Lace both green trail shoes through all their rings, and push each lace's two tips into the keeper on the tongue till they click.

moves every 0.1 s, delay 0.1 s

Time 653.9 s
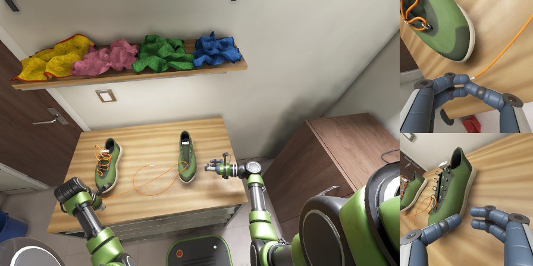C553 R512704351434553553575544549013t500484629i512514631m488514631e552656248 L376709308464588531565548442000t500505628i512496631m488497630e442656236

L544507535484549511500
L544506535483550510500
L544506536482550509500
L545507536480550508500
L544506536478550506500
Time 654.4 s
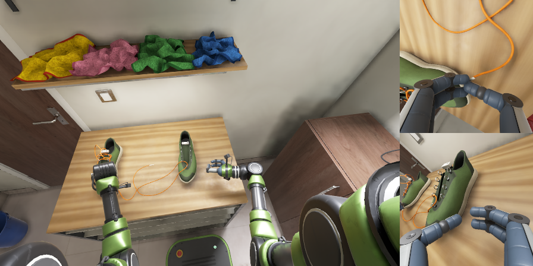C553 R513704351432550554574542553013t500484629i512514631m488514631e552656249 L393712322473590533505535407000t500505628i512496631m488497630e441656241

L543506535476549504500
L542506535474549501500
L542506535474548499500
L543506534476549497500
L545506533480550496500
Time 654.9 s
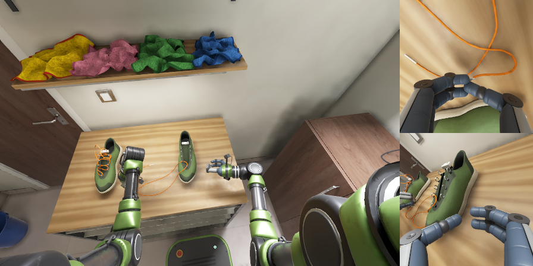C553 R513704351432550554574542553013t500484629i512514631m488514631e552656249 L411715337486598515440504420000t500505628i512496631m488497630e440653257

L548507532485550494500
L552507531489550494500
L557508530494550495500
L558509528497546496500
L553510523500539497500
